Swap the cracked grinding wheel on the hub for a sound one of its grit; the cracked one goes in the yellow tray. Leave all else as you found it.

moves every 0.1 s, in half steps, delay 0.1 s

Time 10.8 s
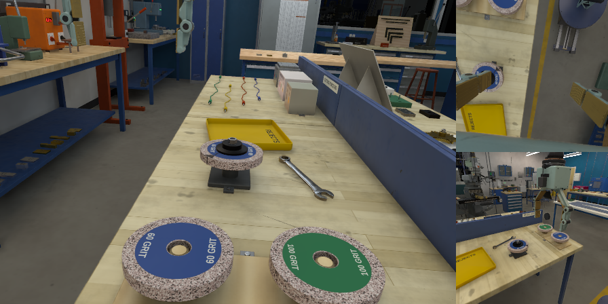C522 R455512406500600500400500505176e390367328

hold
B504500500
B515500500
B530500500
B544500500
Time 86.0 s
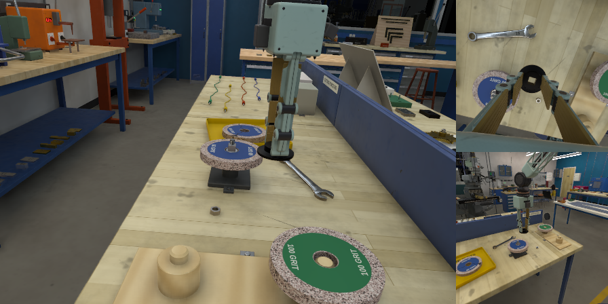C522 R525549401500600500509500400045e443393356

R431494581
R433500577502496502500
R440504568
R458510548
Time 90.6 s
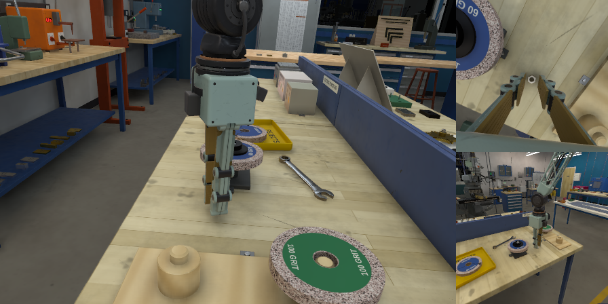C522 R498577386500600500531500405032e442392356

R500514500
R500508500
hold
R500502500500500500490
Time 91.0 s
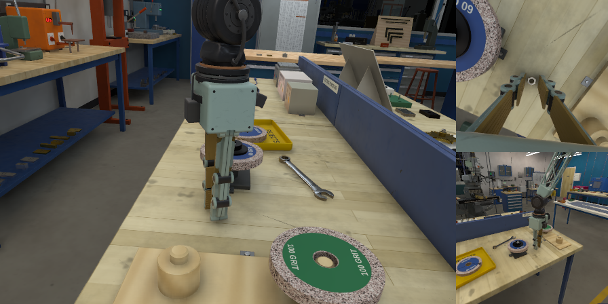C522 R498579386500600500531500405032e443394357

R500502500500500500468
hold
hold
hold
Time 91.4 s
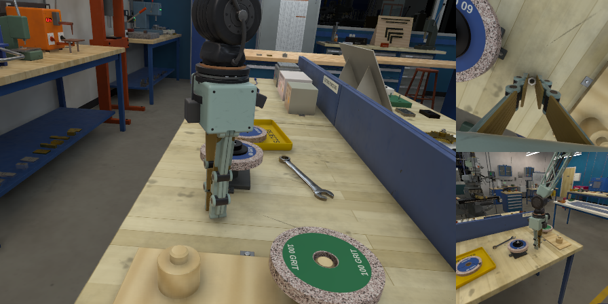C522 R498580386500600500531500405018e443394357

hold
hold
hold
R500478500
R500452500
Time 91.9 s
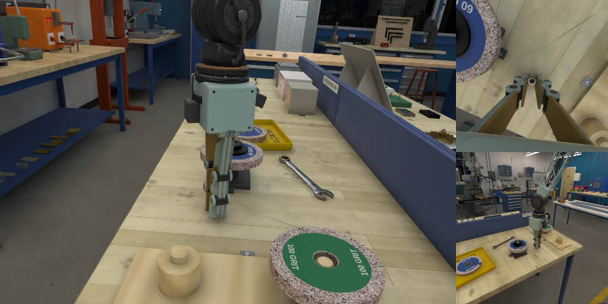C522 R498579386500600500531500405017e443394357

R500422504500498500500
R503408510500494500500
R504404523498494502500
R508410539498494502500
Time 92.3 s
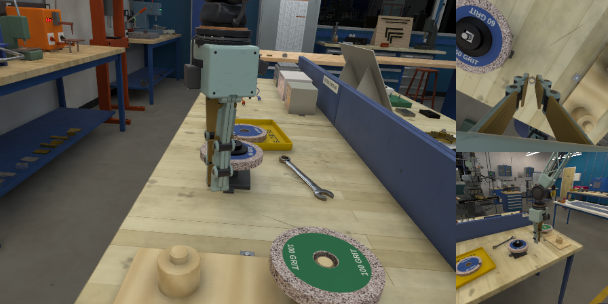C522 R498560389501600501534500406017e433383353

R513434564498494502500
R519460585500494502500
R521484597500494502500
R521498601502494500500
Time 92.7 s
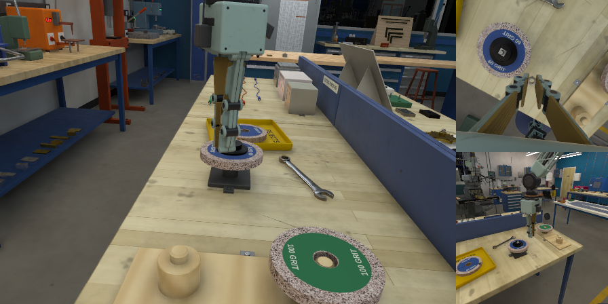C522 R501550402500600499538499407017e429382356

R519506597502494498500
R517508586504494498500
R511512560
R508516535504498498500
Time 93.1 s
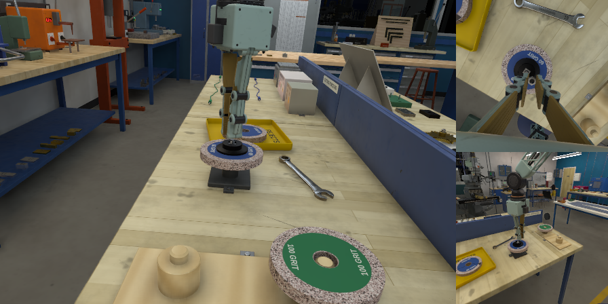C522 R505551421499600498542499409017e432390368

R504514517
hold
hold
hold
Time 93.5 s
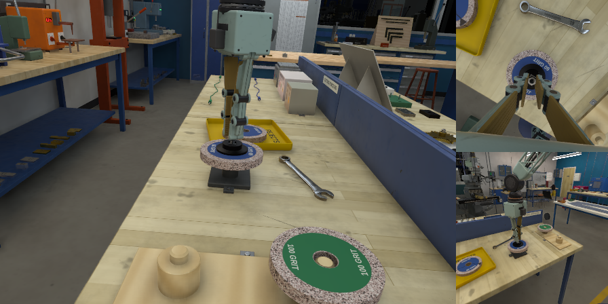C522 R506553424500600500542500409017e433392370

R500506500
R500510500
R502514500
R500512500
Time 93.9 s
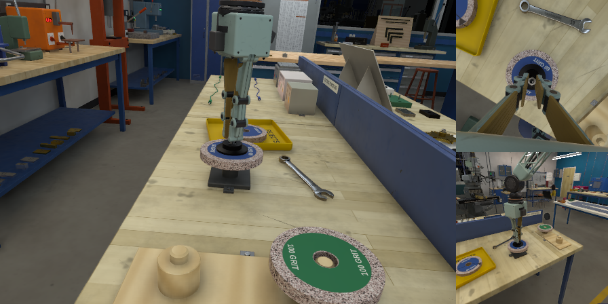C522 R506554424500600500542500409017e433393370

hold
hold
R500504500500516500500
R500504500500534500500
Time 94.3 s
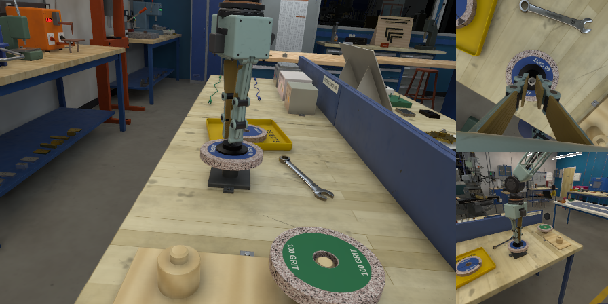C522 R506555424500600500541500409017e433393371

R500504500500554500500
R500504500500568500500
R500504500500576500500
R500504500500580500500
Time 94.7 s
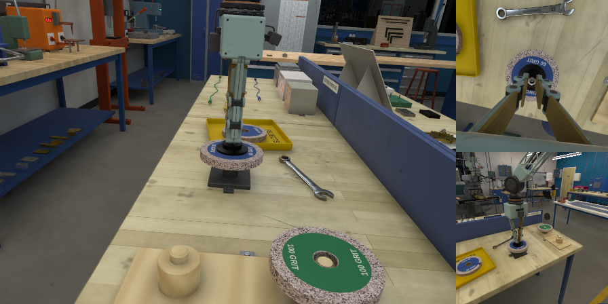C522 R506555424500600500500500400017e433393371

R500504500500584500500
R500504500500584500500
R500504500500582500500
R500504500500582500500
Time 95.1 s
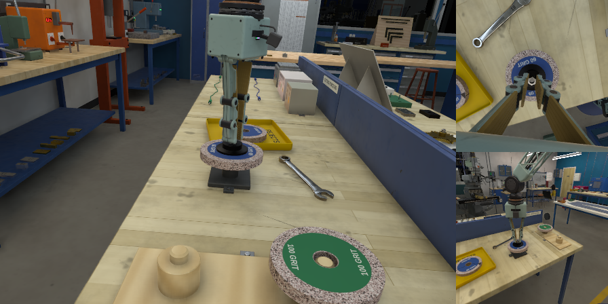C522 R506555424500600500444500417017e433393371

R500504500500584500500
R500504500500584500500
R500504500500582500500
R500504500500582500500
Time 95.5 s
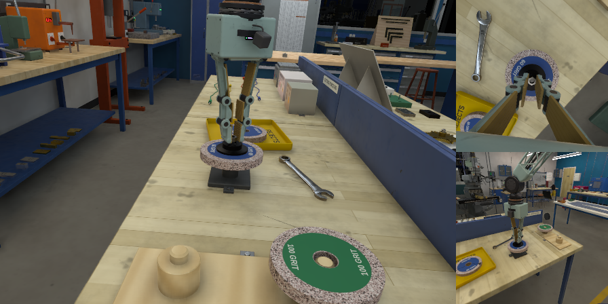C522 R506555424500600500404500471017e433393371

R500504500500584500500
R500504500500584500500
R500502500500582500500
R500502500500582500500
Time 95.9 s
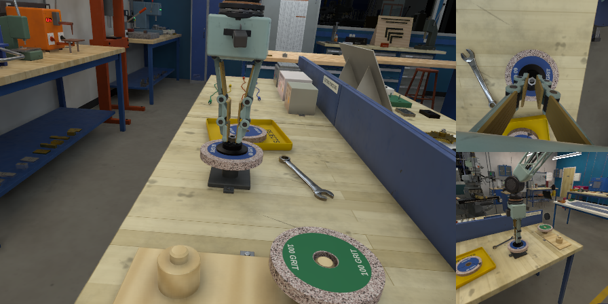C522 R506555424500600500405500531017e433393371

R500502500500584500500
R500502500500582500500
R500502500500582500500
R502502500500582500500
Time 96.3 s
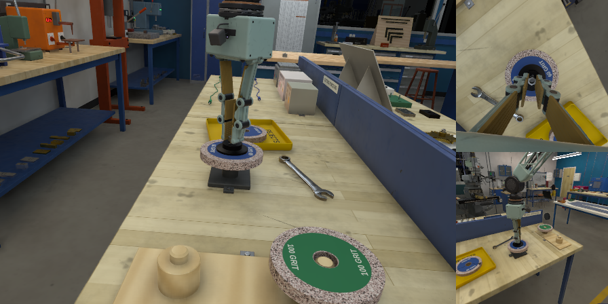C522 R506555424500600500434500575017e433393371

R502502500500582500500
R502502500500580500500
R500502500500582500500
R500502500500582500500
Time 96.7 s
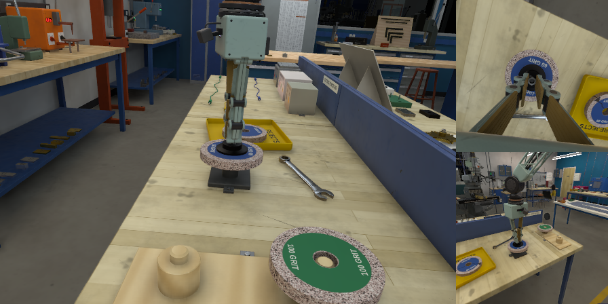C522 R506555424500600500489500599017e433393371

R502502500500580500500
R502502500500582500500
R502502500500582500500
R500502500500582500500
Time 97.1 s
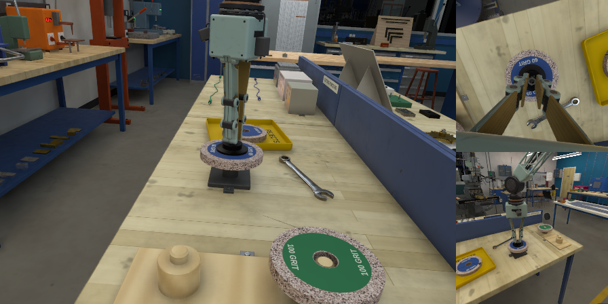C522 R506555424500600500548500588017e433393371

R500502500500580500500
R500502498500580500500
R500502498500582500500
R500502498500582500500
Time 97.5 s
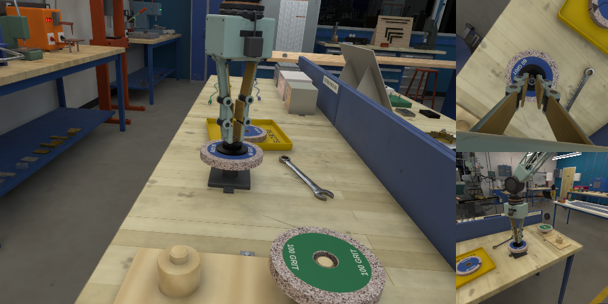C522 R506555424500600500592500538017e433393371

R500502500500582500500
R500502500500582500500
R500502500500582500500
R500502498500580500500
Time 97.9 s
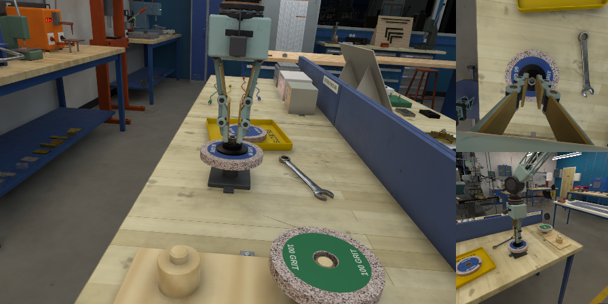C522 R506555424500600500599500486017e433393371

R500502498500580500500
R500502498500568500500
R500502500500552500500
R500502500500530500500
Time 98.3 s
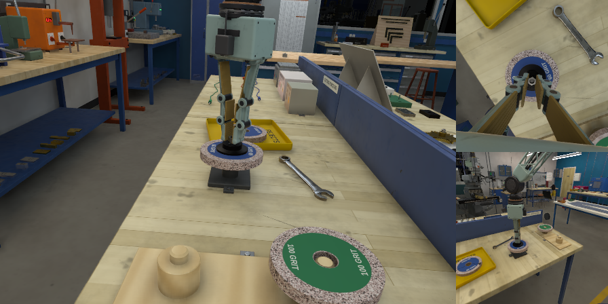C522 R506555424500600500578500438017e434393371

hold
hold
R500502498500500500510
hold
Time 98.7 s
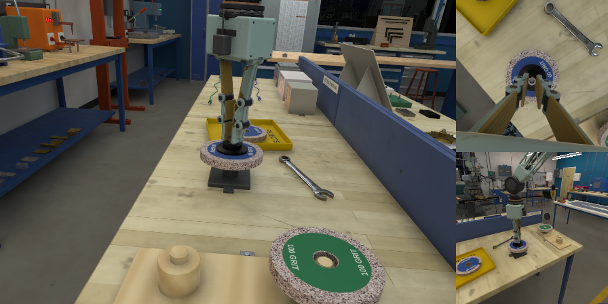C522 R506555424500600500572500430017e434393371

hold
hold
R500500500500494500500
R500498502500468500500
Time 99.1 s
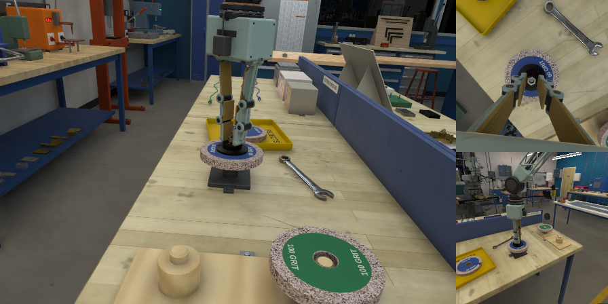C522 R506555424500600500572500431028e434393371

R500498502500436500500
R500500500500420500500
R500500500500416500500
R500500500500418500500
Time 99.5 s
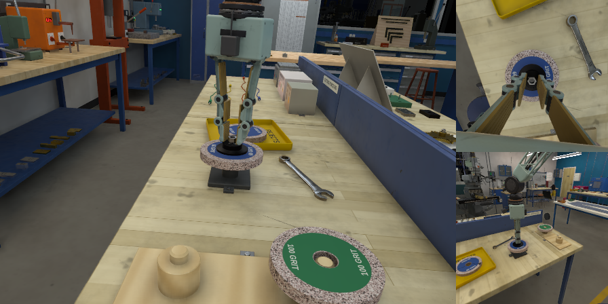C522 R506555424500600500598500478027e434393371

R500500500500418500500
R500500500500416500500
R500500500500416500500
R500500500500418500500
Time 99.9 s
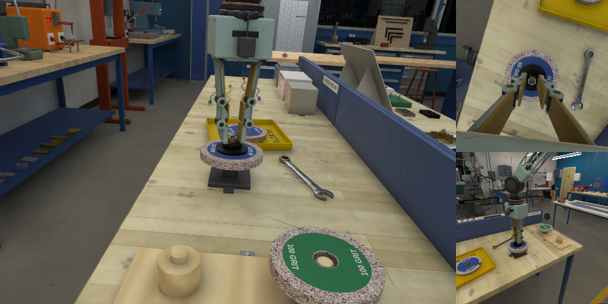C522 R506555424500600500595500531027e434393371

R500500500500418500500
R500500500500418500500
R500500500500416500500
R500500500500416500500
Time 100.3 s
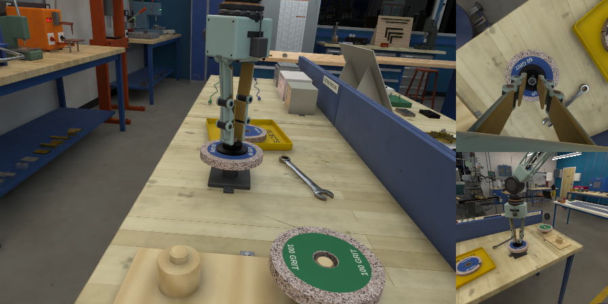C522 R506555424500600500560500580027e433393371

R500502500500418500500
R500500500500418500500
R500500500500418500500
R500500500500418500500
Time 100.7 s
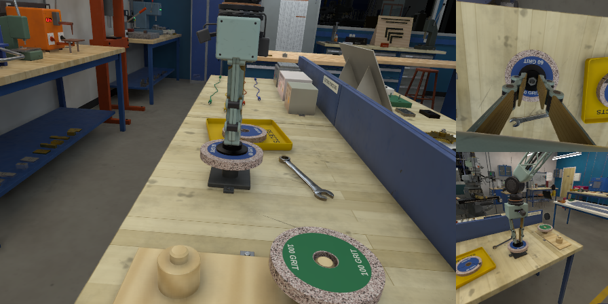C522 R506555424500600500502500600027e433393371

R500500500500416500500
R500500500500416500500
R500500500500418500500
R502500500500418500500
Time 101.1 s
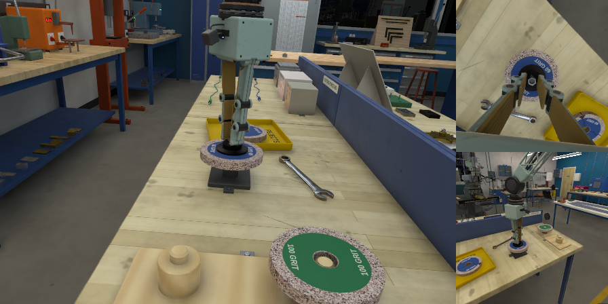C522 R506555424500600500444500583027e434393371

R502500500500418500500
R500500500500416500500
R500502500500416500500
R500502500500416500500
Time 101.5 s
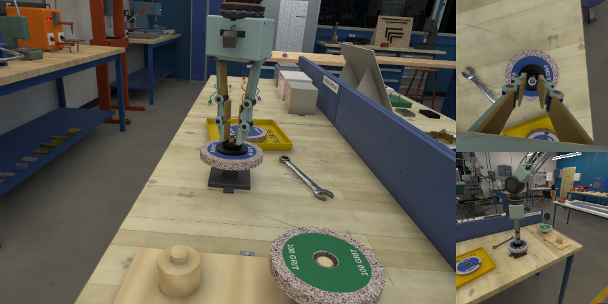C522 R506555424500600500406500535027e434393371

R500500500500418500500
R500500500500418500500
R500500500500418498500
R500500500500416498500
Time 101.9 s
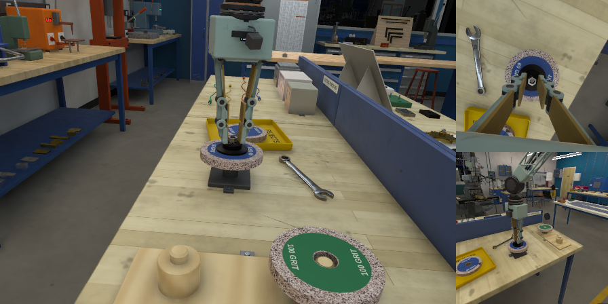C522 R506555424500600500403500474027e434394371

R498498500500416500500
R500500500500418500500
R500502500500418500500
R500500500500422500500
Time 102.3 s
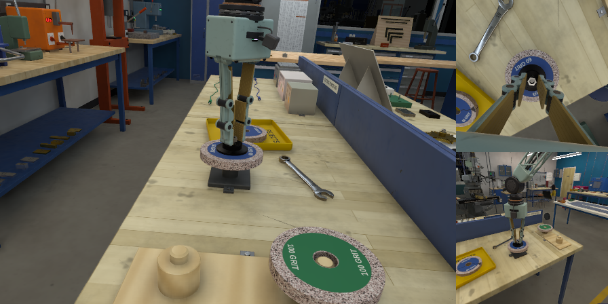C522 R506555424500600500436500423027e434393371

R500500500500430500500
R500500500500450500500
R500500500500476500500
hold
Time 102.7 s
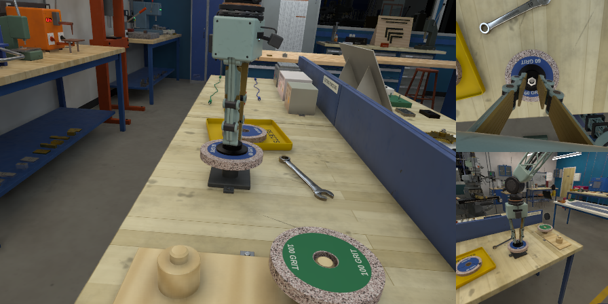C522 R506555424500600500476500403027e434393371

R500500500500500500500
R500500500500500500473
hold
hold
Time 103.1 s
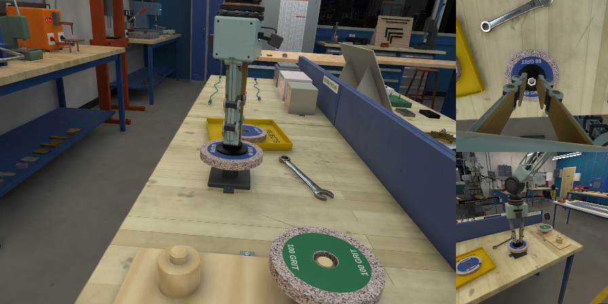C522 R506555424500600500477500403020e434393371

hold
hold
hold
R500500500500520500500
